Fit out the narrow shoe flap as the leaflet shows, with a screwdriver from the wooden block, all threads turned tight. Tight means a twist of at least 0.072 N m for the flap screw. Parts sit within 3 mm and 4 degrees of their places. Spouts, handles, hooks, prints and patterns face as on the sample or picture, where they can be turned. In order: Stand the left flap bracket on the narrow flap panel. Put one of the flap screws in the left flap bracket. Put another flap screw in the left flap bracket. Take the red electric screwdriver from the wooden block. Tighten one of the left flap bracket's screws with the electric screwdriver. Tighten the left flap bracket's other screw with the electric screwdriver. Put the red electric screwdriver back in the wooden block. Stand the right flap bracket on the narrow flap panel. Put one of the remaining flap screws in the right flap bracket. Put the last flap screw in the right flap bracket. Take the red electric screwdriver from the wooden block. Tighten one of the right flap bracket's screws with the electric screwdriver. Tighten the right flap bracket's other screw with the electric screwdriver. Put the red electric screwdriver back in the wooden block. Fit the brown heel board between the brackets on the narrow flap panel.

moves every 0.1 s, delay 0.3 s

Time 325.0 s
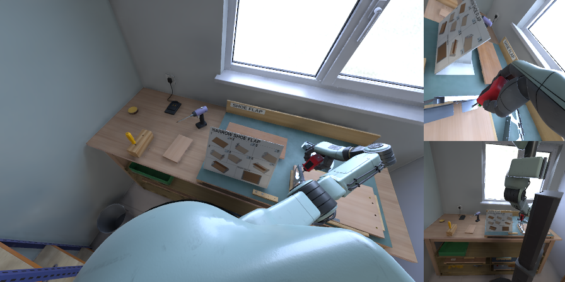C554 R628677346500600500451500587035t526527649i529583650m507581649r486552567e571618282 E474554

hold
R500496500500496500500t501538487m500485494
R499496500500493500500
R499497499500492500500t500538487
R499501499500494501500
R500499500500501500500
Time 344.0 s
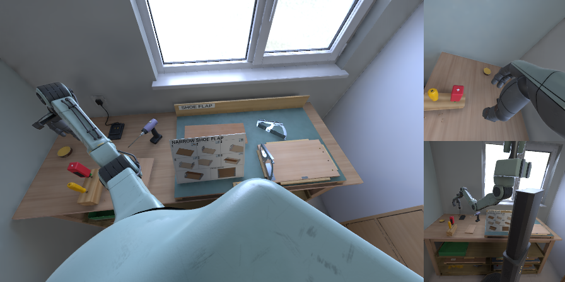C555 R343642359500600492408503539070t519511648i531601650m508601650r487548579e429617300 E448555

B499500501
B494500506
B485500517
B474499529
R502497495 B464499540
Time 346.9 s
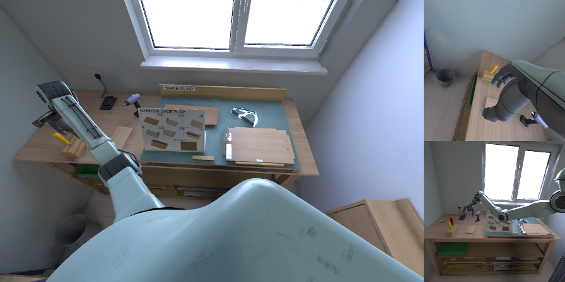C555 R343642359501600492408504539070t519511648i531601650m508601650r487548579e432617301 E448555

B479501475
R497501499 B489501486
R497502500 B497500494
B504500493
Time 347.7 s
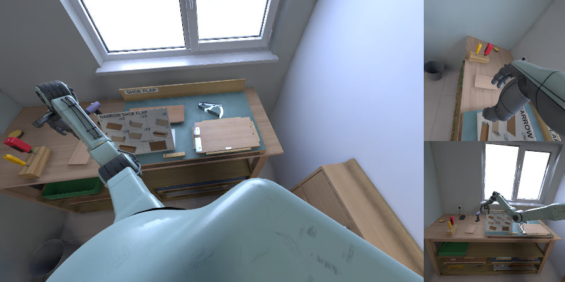C555 R343642359501600492408503539070t519511648i531601650m508601650r487548579e429617302 E448555

R501500502 B522499448
B524499443
B527499441
R501500501 B528499438
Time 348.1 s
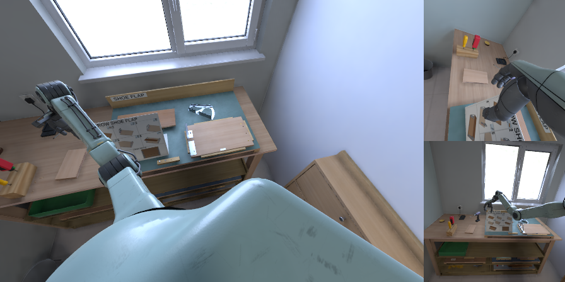C555 R343642359501600493408504539070t519511648i531601650m508601650r487548579e429617303 E448555

B528499436
B527499437
B526499439
B524499443
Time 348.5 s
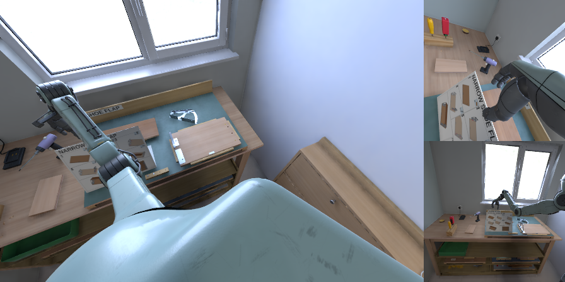C555 R344642360501600492408504539070t519511648i531601650m508601650r487548579e430617304 E448555

R500499499 B522499448
B520499455
B516499463
R500500499 B512499472
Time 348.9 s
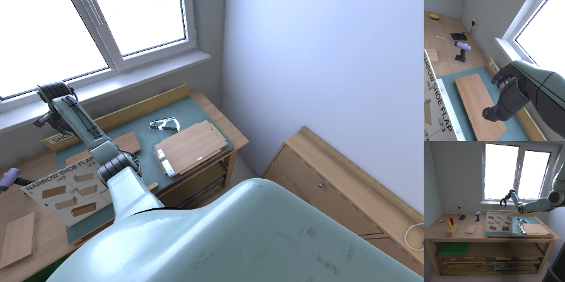C555 R344642359501600492408504539070t519511648i531601650m508601650r487548579e430617303 E448555

R500499498 B508500482
R499499496 B504500492
hold
R500499498
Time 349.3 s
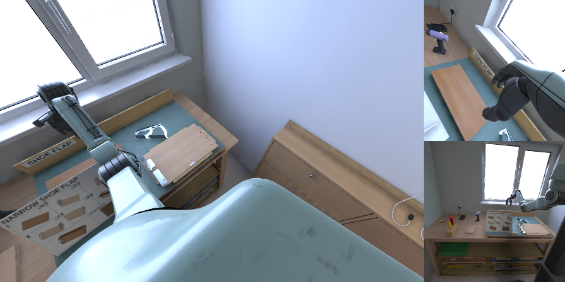C556 R343642359501600492408504539070t519511648i531601650m508601650r487548579e429617301 E448555

hold
hold
R505507507500503500500t500502500
R511514513499507500500t500506500i500496500m500496500
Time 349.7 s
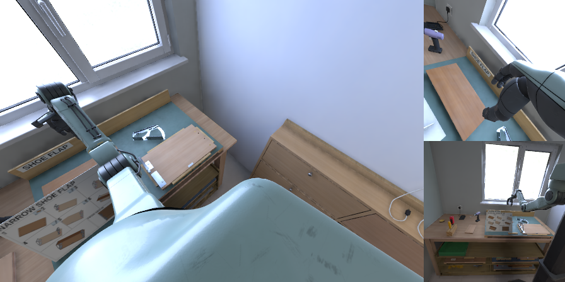C555 R343642359501600492408504539070t519511648i531601650m508601650r487548579e429617301 E448555

R517522519499511501500t500509500i500493500m500492500
R522527524499514501500t500511500i500490500m500490500
R525531527499516501500t500511500i500489500m500489500
R527532528499517502500t500510500i500489500m500489500
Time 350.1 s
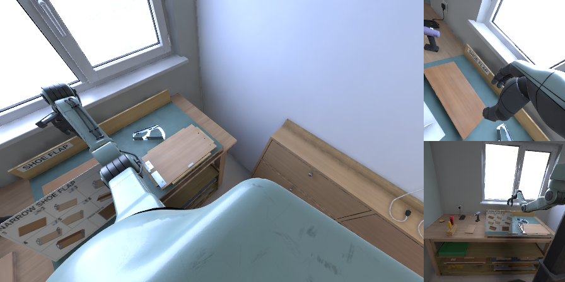C555 R346646363500600491411504546065t519515649i531599650m508599650r487548579e432620301 E448555

R529533527499518502500t500509500i500489500m500489500
R530533528499518501500t500509500i500489500m500489500
R530533527500517501500t500509500i500494500m500495500
R531533526500517502500t500503500i500494500m500495500
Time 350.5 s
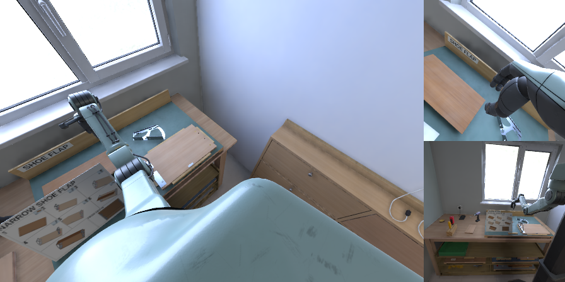C555 R358660375495599490425503567039t520527649i531585650m508585650r487548579e440628300 E448555

R532532525500517502500t500503500m500497500
R532532524500517502500t500502499i500496499m500497499
R533533523500517502500t501513497i499493498m500493498r500501497
R534532523501517502500t500501500i500500499m500499500r500500501
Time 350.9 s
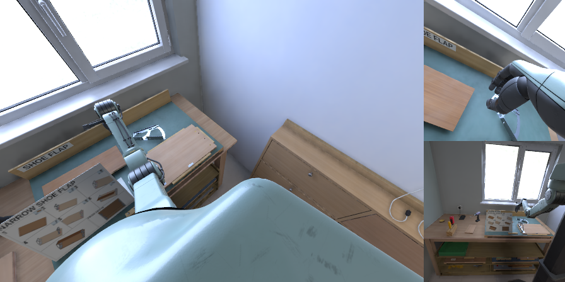C555 R371675387490599490446503584022t520536649i531576650m508577650r487548579e448633300 E448555

R534531522501517502500t500504499i500498499m500498499r500500499
R535531520501517502500t499494502i501504501m500503501r500500502
R532527518501515502500
R528523515501513502500
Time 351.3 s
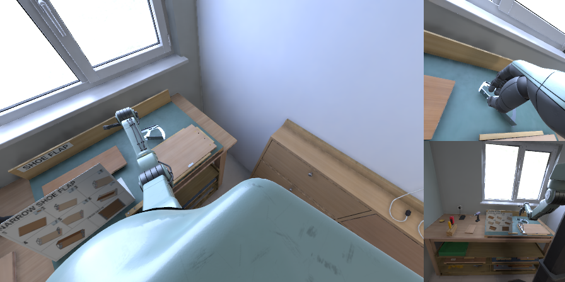C555 R386689397484599493470502595011t520542647i530572649m508572649r487548579e454636300 E448555

R521518511501510502500t500499500
R514512507501507501500
R507505503
hold
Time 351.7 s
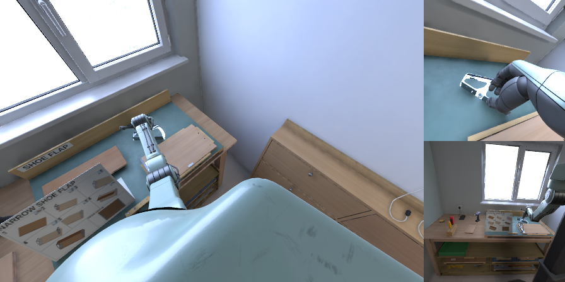C555 R399701405479598498491501600018t519538649i531575650m508575649r487549580e458638301 E448555

hold
hold
hold
R500508501
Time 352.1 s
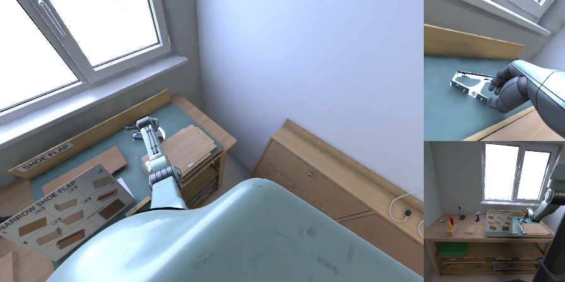C555 R402703406479598499495500600018t519538649i531575650m508575649r487549580e459639301 E448555

R501515501
R501518501
R500518500500501500500
R500516500
R500512500
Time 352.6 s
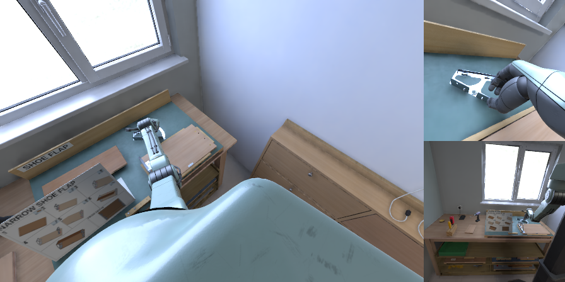C555 R402707407479598499495500600018t519538649i531575650m508575650r487549580e459637302 E448555

R500509500
R500508500
hold
hold
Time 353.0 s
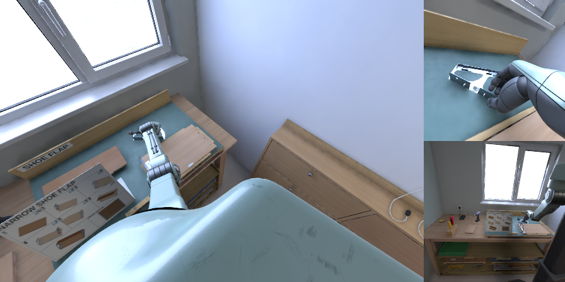C555 R402714407479598499496500600018t519538649i531575650m508575650r487549580e458635304 E448555

R501500499
hold
R500500500
hold
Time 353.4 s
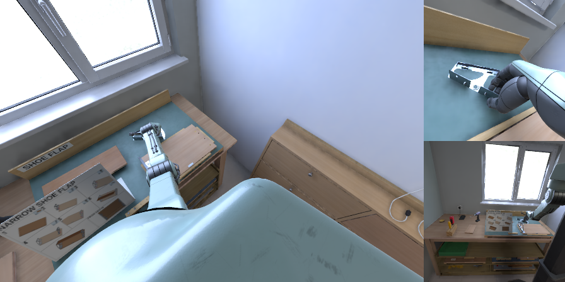C555 R402716407479598499496500600018t519538649i531575650m508575650r487549580e457635304 E448555

hold
hold
hold
Rt500503500i500497500m500497500
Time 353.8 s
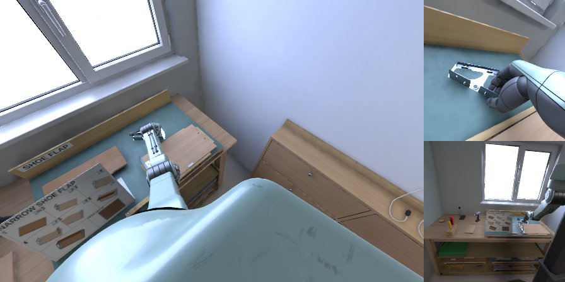C555 R402716407479598499496500600018t519538649i531575650m508575650r487549580e457635304 E448555

Rt500505500i500495500m500496500
Rm500495500
Rt500504500i500495500m500495500
Rt500504500i500495500m500495500
Rt500504500i500495500m500495500
Rt500504500i500494500m500495500
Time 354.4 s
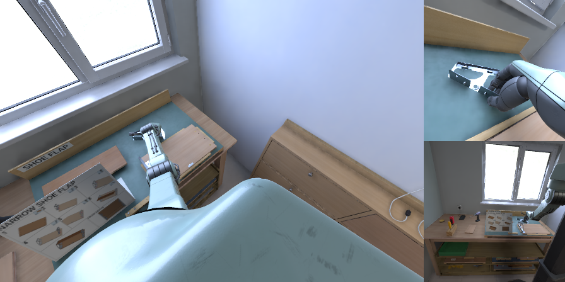C555 R402716407479598499496500600008t519543649i531570650m508569650r487549580e457635304 E448555

Rt500504500m500495500
Rt500501500i499498500m500499500
Rt501514495i498494497m499495497r500500498
Rt503528488i496487494m498489493r500500496
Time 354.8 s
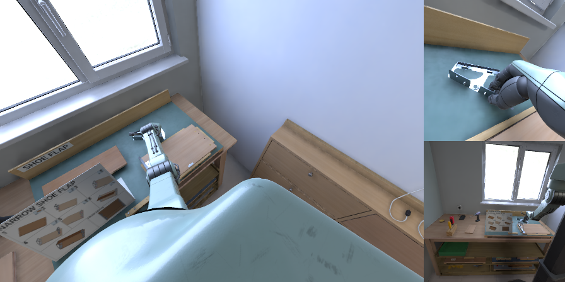C555 R402716407479598499496500600000t520546649i531564651m508564650r487549580e457635304 E448555

Rt505537481i496482491m498483490
Rr500500496
Ri495482491r500500497
Ri493483492r500500497
Rr500501497
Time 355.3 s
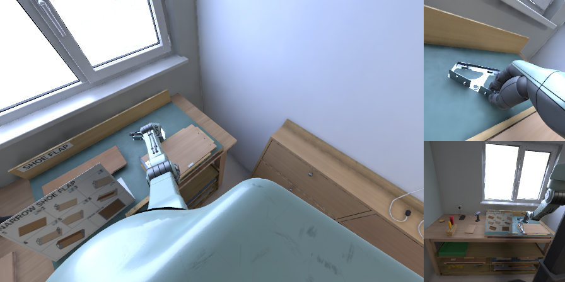C555 R402716407479598499496500600000t520549648i533562649m509563649r487549576e457635304 E448555

hold
Rm497483490r500501497
hold
Rr500501497
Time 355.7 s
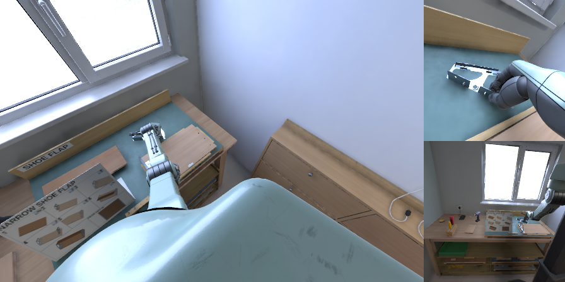C555 R402716407479598499496500600000t520549648i530563650m510563649r487549572e457635304 E448555

R500498500
R500492500
R500485500r500501499
R500476500
